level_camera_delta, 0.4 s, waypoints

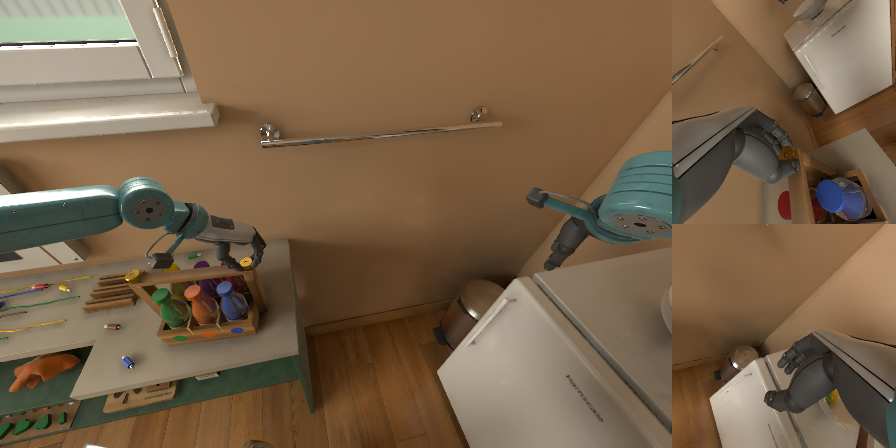R 392 352 289, 0 100 0, 74 0 67, 40, tips 15 20 124, 21 74 126, 4 74 125. L -197 444 343, -1 100 0, -89 -1 -46, 17, tips 16 -32 123, 22 -63 124, 4 -64 125. Base. Camera 643, 0 69 72, 100 0 0

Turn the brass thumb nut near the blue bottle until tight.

R500500500500500500501t500499500i500500500m500500500 L499499500500583500485t501478492i499514495m501508497
